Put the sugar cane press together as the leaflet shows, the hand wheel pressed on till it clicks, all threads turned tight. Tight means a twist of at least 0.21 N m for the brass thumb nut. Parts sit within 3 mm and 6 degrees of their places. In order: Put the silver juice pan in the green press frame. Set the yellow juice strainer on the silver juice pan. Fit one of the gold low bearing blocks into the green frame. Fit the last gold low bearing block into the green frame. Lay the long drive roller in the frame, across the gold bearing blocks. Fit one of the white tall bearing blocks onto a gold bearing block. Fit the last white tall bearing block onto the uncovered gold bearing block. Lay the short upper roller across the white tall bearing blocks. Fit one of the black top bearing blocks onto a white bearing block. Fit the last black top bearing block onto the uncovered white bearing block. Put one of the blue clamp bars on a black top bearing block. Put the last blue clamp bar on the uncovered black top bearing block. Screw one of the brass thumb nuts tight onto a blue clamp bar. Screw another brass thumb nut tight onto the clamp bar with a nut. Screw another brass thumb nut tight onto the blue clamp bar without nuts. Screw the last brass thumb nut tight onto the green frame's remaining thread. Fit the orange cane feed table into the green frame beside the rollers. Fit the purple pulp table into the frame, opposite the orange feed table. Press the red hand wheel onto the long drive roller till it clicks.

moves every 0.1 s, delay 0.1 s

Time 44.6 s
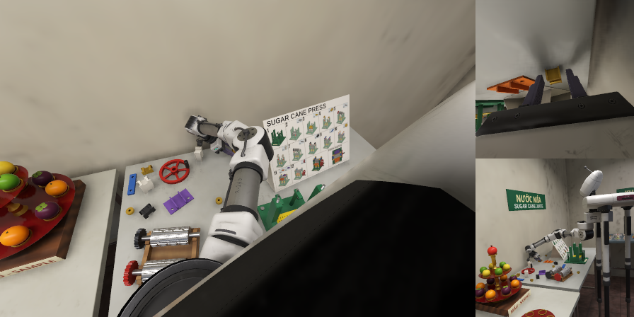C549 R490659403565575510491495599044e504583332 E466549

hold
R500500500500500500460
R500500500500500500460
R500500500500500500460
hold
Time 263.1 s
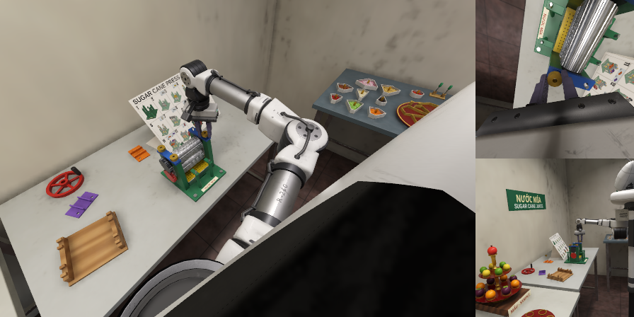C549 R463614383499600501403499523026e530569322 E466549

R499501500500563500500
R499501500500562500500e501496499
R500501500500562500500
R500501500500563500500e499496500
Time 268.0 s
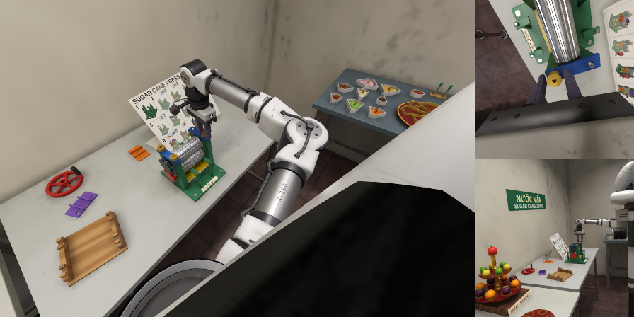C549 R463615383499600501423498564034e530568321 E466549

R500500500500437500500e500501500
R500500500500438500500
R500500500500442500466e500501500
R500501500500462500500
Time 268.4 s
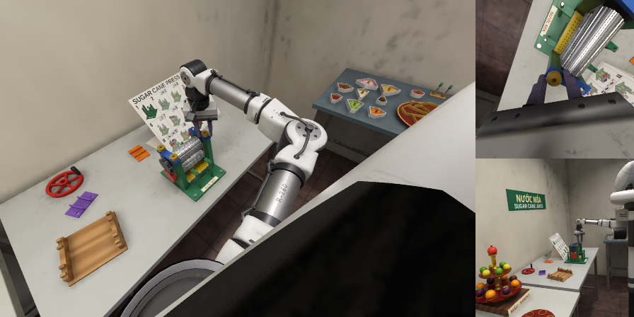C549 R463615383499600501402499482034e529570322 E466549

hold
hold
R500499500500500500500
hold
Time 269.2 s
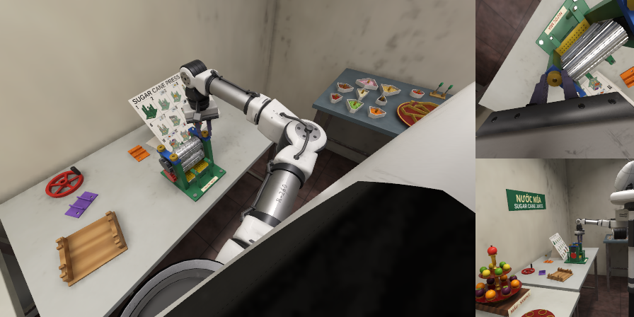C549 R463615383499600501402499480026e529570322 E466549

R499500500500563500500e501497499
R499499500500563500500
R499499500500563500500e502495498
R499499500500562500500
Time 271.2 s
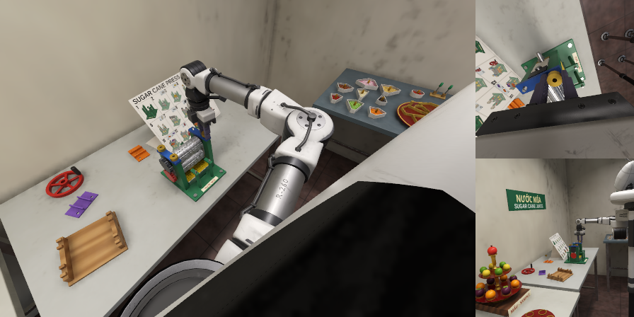C549 R463616383499600501552501415026e530562320 E466549

R500499501500559500500e499492499
R500499500500538500500
R500499500500516500500
hold
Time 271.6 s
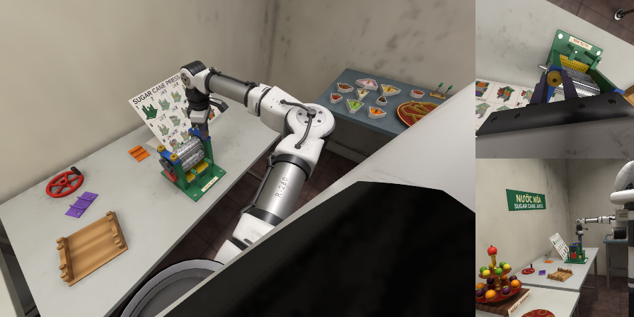C549 R463616383499600501490501401026e529559320 E466549

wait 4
R500498500
hold
hold
R500498500500500500510
R500498500500500500508
hold
hold
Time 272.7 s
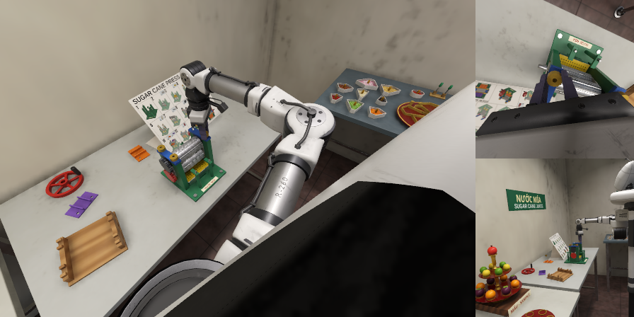C549 R463616383499600501488501401030e529559320 E466549

hold
hold
R500501500500487500500
R500500500500463500500e501504500
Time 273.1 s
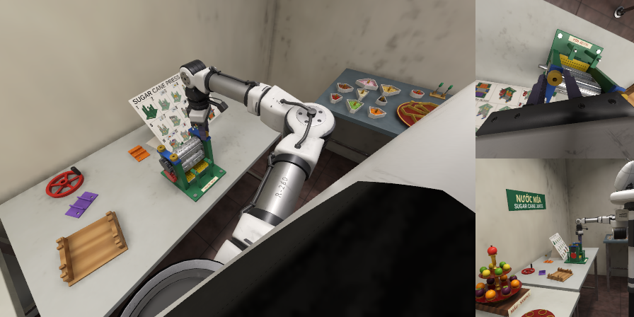C549 R463615383499600501489501401034e529559320 E466549

R500500500500445500500
R500500500500439500500e500505501
R500500500500438500500
R500500500500438500500e500505501
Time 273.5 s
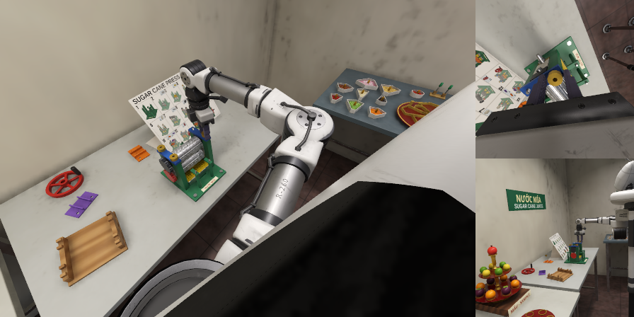C549 R463615383499600501560501420034e529561320 E466549

R500500500500438500500
R500500500500438500500e500505501
R500500500500438500500
R500500500500438500500e501504500
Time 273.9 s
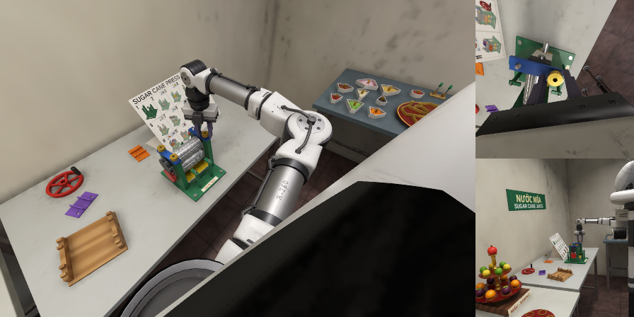C549 R463615383499600501600501494034e530564321 E466549

R500500500500438500500
R500500500500438500500e499503501
R500501500500438500500
R500500500500438500500e500503500
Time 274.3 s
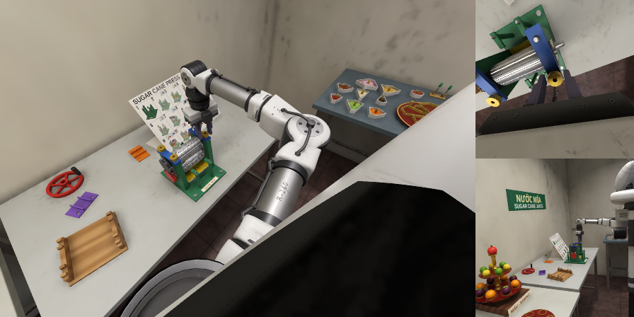C549 R463615383499600501569500572034e530566321 E466549

R500500500500438500500
R500500500501438500500e499502501
R500500500501437500500
R500499500501437500500e499501501
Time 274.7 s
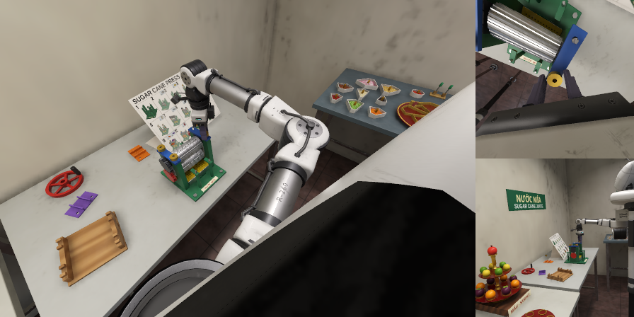C549 R463615383499600501489499599034e530567321 E466549

R500500500500438500500
R500500500500438499500e500501500
R500500500500438500500
R500500500500438500500e499501501
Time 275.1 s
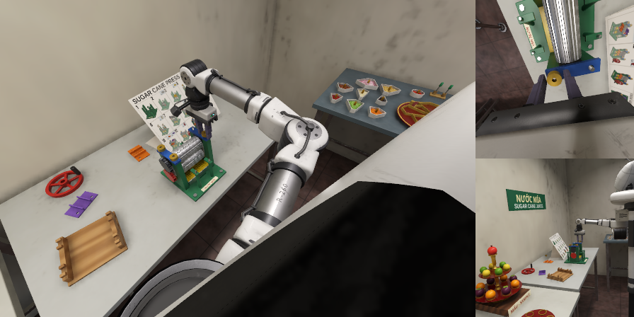C549 R463615383499600501416499555034e530569321 E466549

R500501500500438500500
R500500500500438500500e500501500
R500500500500451500466
R500500500500474500500
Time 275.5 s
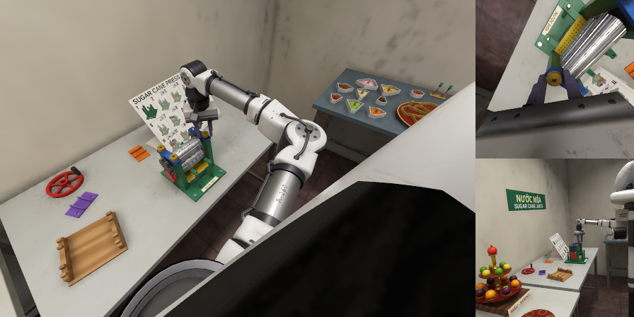C549 R463615383499600501404499472034e529570322 E466549

R500500500
hold
hold
hold
R500500500500513500500
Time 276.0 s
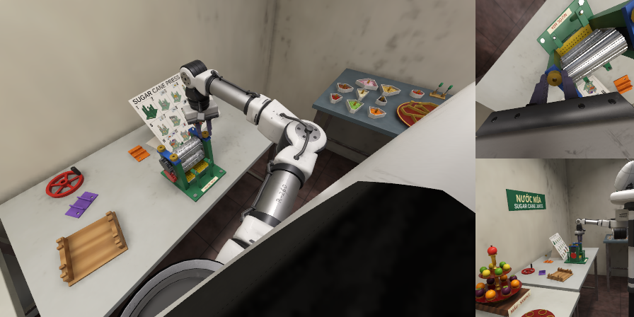C549 R463615383499600501408500460026e529570322 E466549

R500500500500536500500e501497499
R500500500500555500500
R500500500500561500500e501496499
R499500500500562500500
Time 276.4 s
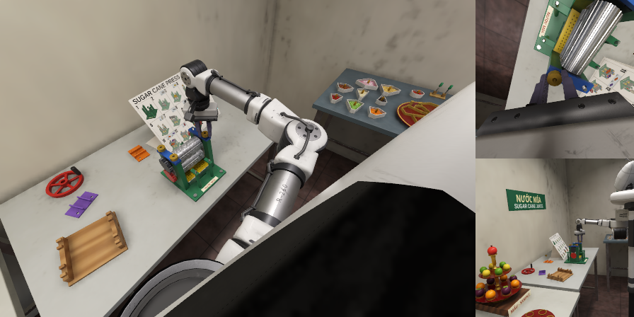C549 R463615383499600501401499513026e529570322 E466549

R499500500500562500500e501497499
R499500500500562500500
R499500500500562500500e501496499
R499500500500562500500
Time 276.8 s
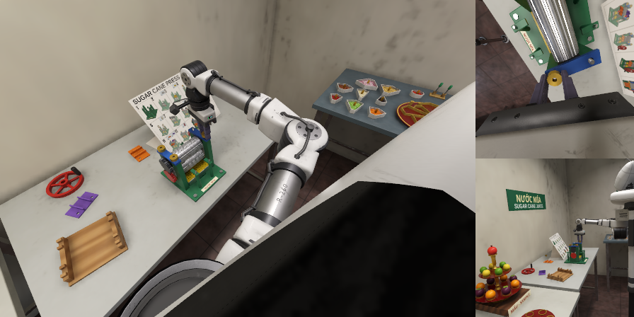C549 R463616383499600501445499584026e530569321 E466549

R499500500500562500500e499494500
R499500500500562500500
R499500500500563500500e499494500
R499500500500563500500
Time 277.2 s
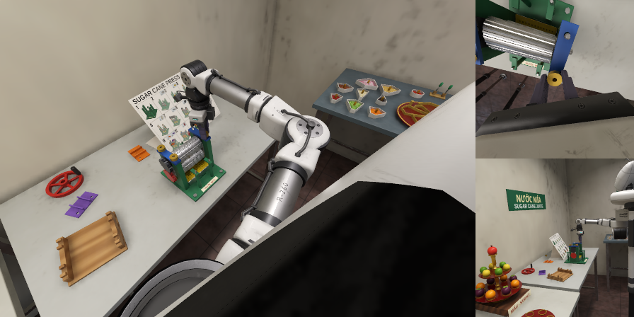C549 R463615383499600501529499596026e530567321 E466549

R499500500500562500500e498495501
R499500500500562500500
R499500501500562500500e499495500
R499500501500562500500
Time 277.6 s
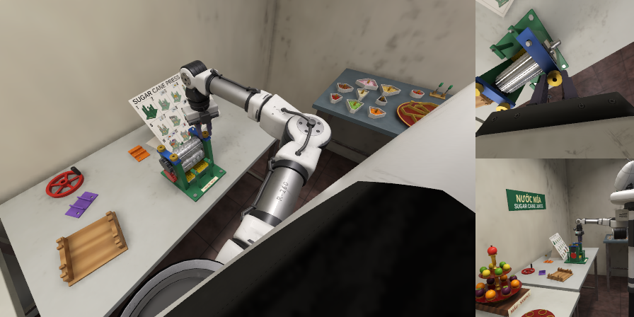C549 R463615383499600501592500539026e530566321 E466549

R499500501500562500500e500494499
R500500501500562500500e499491499
R500500501500562500500
R500500501500563500500e500495499
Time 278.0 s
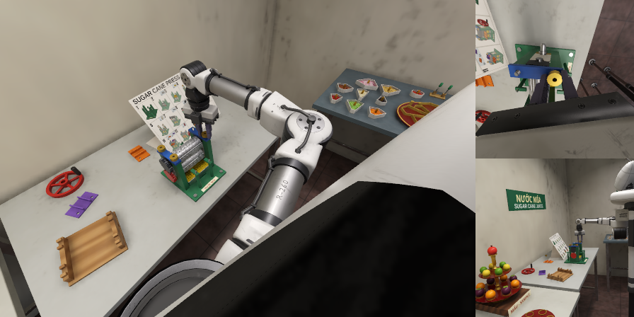C549 R463615383499600501589501455026e530563321 E466549

R500500501500563500500
R500500501500562500500e499491499
R500500500500562500500
R500499500500549500500
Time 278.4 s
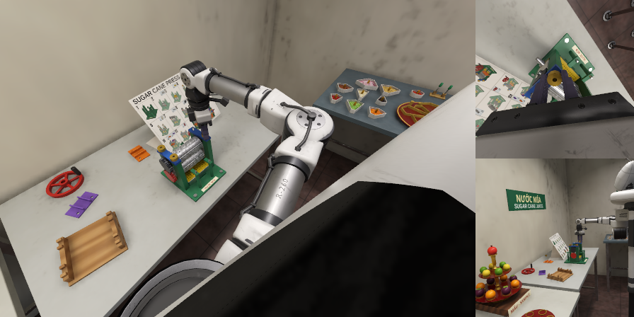C549 R463616383499600501523501403026e529561320 E466549

R500499500500526500500
hold
R500499500500501500500
hold
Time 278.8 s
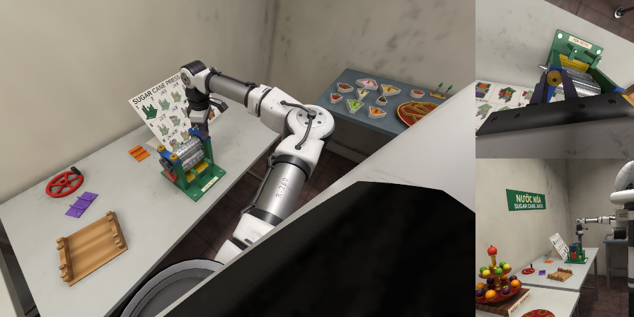C549 R463616383499600501489501401026e529560320 E466549

hold
R500499500500500500510
R500499500500500500508
hold
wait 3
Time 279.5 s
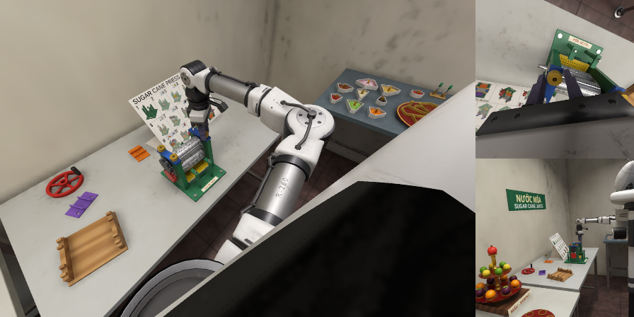C549 R463615383499600501489501401036e529560320 E466549

R500501500500487500500e500500500
R500501500500464500500
R500500500500445500500e501504500
R500500500500439500500
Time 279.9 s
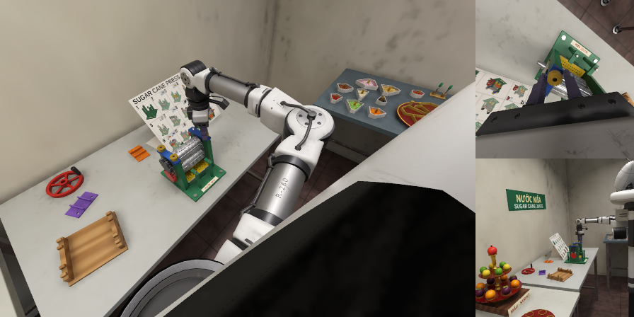C549 R463615383499600501520501402034e529561320 E466549

R500500500500438500500e500505501
R500501500500438500500
R500500500500438500500e500505501
R500500500500438500500
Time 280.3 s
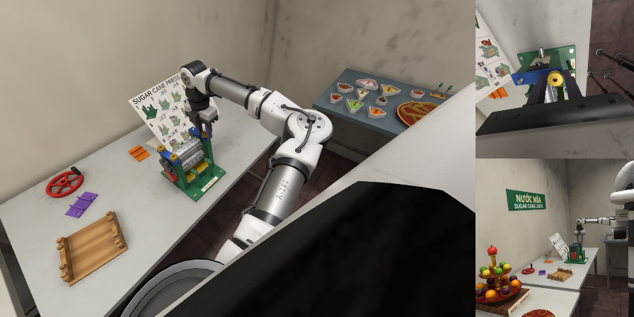C549 R463615383499600501588502452034e530563321 E466549

R500500500500438500500e499503501
R500501500500438500500
R500500500500438500500e499503501
R500500500500438500500
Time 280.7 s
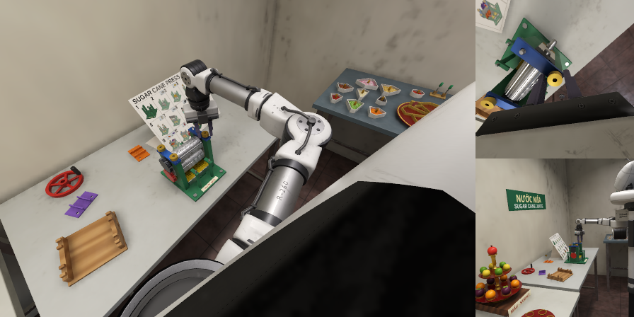C549 R463615383499600501593501537034e530565321 E466549

R500499500500438500500e499502501
R500500500500437500500
R500500500500437500500e499503501
R500501500501438500500
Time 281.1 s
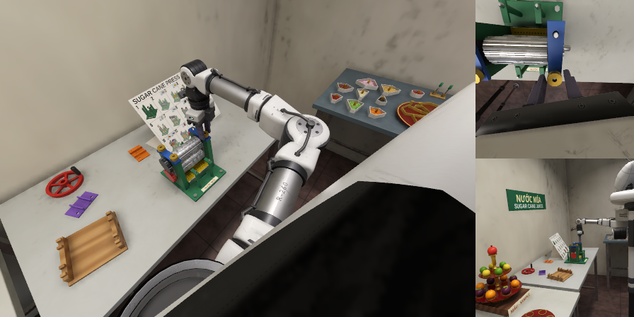C549 R463615383499600501531500595034e530567321 E466549

R500500500501438500500e501503500
R500500500500438500500
R500500500500438500500e500501500
R500501499500438500500
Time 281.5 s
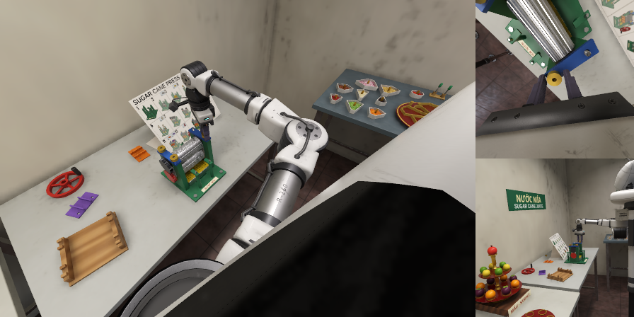C549 R463616383499600501448499585034e530569321 E466549

R500500500500438500500e501501499
R500499500500438500500
R500500500501438500500e499501501
R500500500501438500500
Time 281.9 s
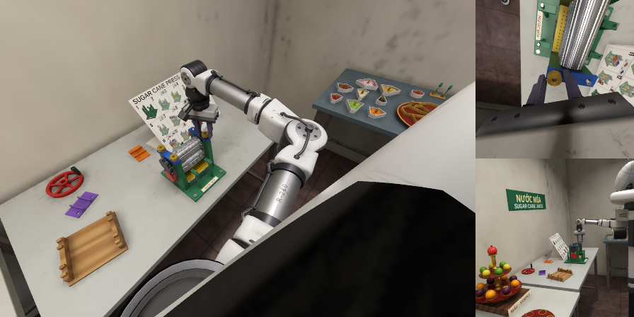C549 R463615383499600501401499515034e529570322 E466549

R500500500500451500466
R500500500500474500500
hold
hold
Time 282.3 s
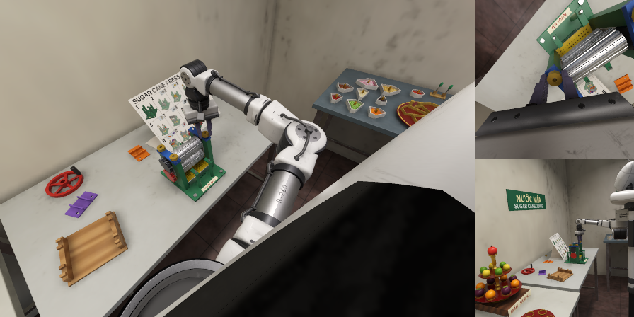C549 R463615383499600501408500460027e529571322 E466549

hold
R500500500500500500500
R500500500500513500500e500496500
R500500500500536500500
R499500500500554500500e501496499
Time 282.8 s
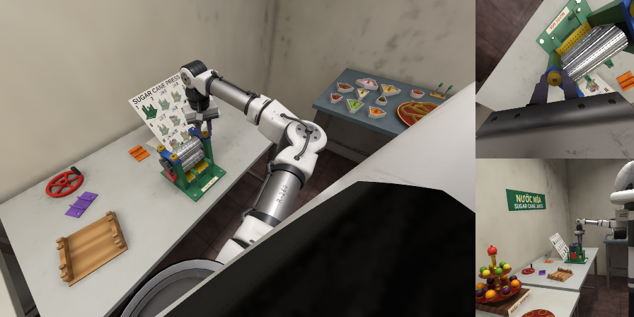C549 R463616383499600501404499472026e530571322 E466549

R499500500500561500500
R499500500500562500500e499495500
R499500500500562500500
R499500500500562500500e499495500
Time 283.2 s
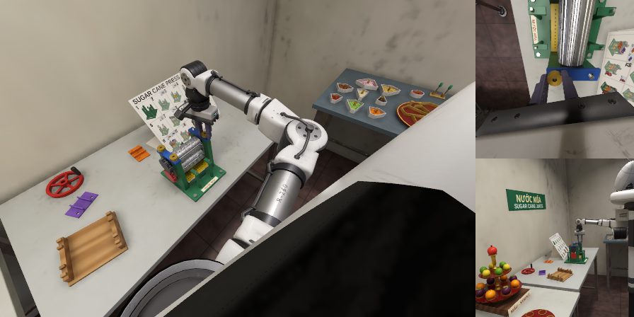C549 R463615383499600501415499553026e529569321 E466549

R499500500500563500500
R499500500500563500500e501496499
R499500500500562500500
R499500500500562500500e501496499
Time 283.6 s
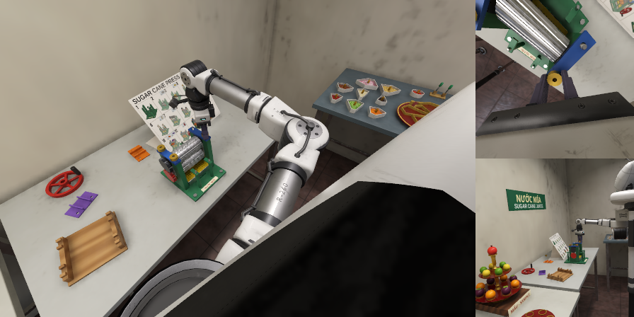C549 R463616383499600501487499599026e530568321 E466549

R499500500500562500500
R499500500500562500500e499495500
R499500500500562500500
R499500500500562500500e500494499
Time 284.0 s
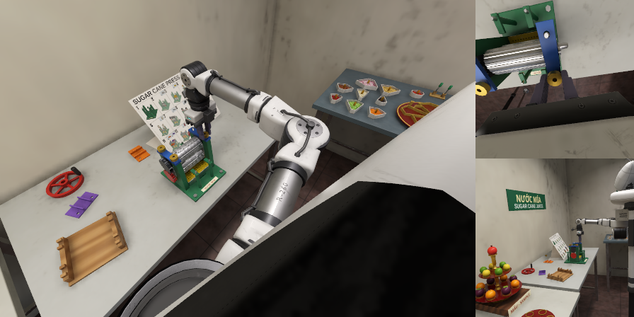C549 R463616383499600501567500574026e530567321 E466549

R499500500500562500500
R499500500500562500500e500494499
R499500500500562500500
R500500501500562500500e500493499
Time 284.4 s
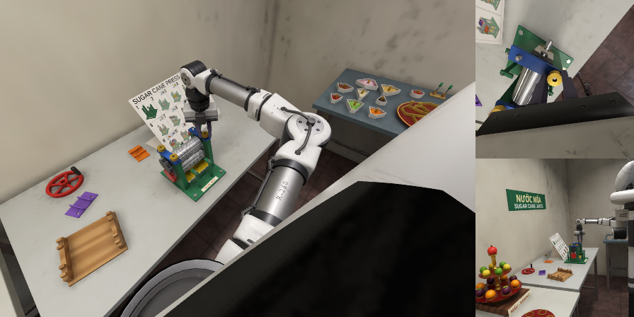C549 R463615383499600501600501497026e530565321 E466549

R500500501500563500500
R500500500500563500500e500493499
R500499500500562500500
R500499500500562500500e499491499
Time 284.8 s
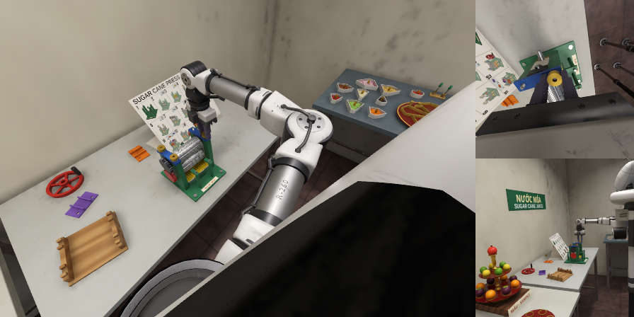C549 R463616383499600501561501421026e530563321 E466549

R500499500500562500500
R500499500500549500500
R500499500500526500500
hold
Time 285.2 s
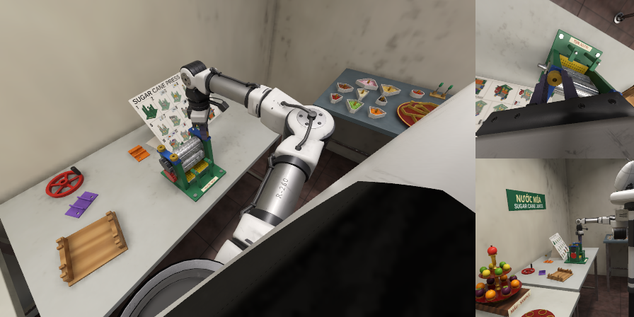C549 R463616383499600501491501400026e530561320 E466549

R500499500500501500500
hold
R500499500500500500510
R500499500500500500508
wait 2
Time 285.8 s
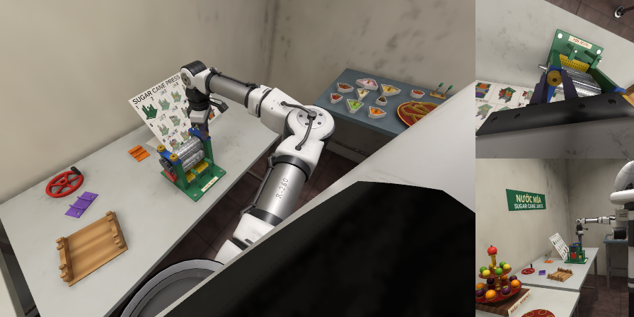C549 R463616383499600501489501401026e530561320 E466549

hold
hold
R500501500500487500500e500499500
R500501500500464500500
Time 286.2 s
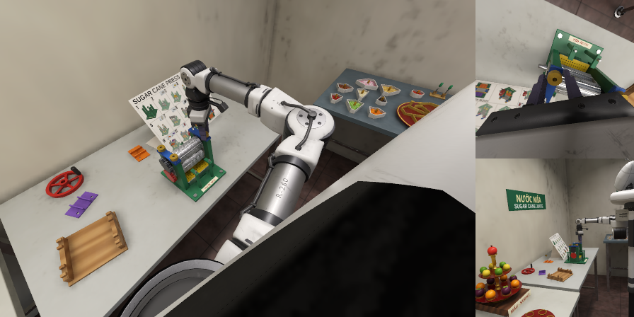C549 R463615383499600501490501401034e530561320 E466549

R500500500500447500500e500505501
R500500500500440500500
R500500500500439500500e500506501
R500500500500439500500
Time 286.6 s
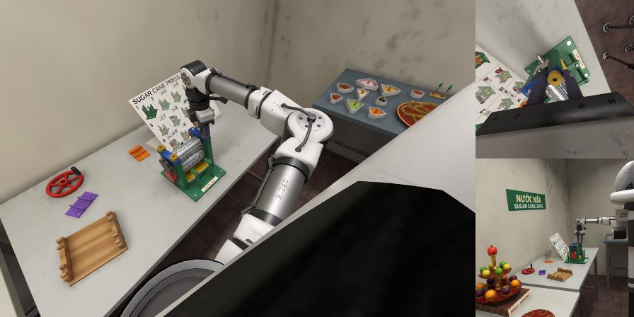C549 R463616383499600501559502419034e530562320 E466549

R500500500500439500500e499502501
R500501500500439500500
R500500500500439500500
R500500500500439500500e501505500
